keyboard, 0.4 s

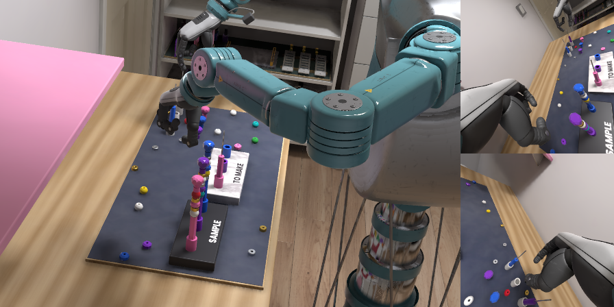R -19 755 1775, -2 100 -3, -93 -3 -38, 16, tips 15 25 124, 15 68 125, 7 44 74. L -29 703 1284, 0 100 0, 68 0 -73, 16, tips 17 -25 106, 17 -69 107, 6 -44 74. Base. Camera 939, 5 49 87, 99 -10 0

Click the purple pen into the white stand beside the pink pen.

R> a18 f12 w68
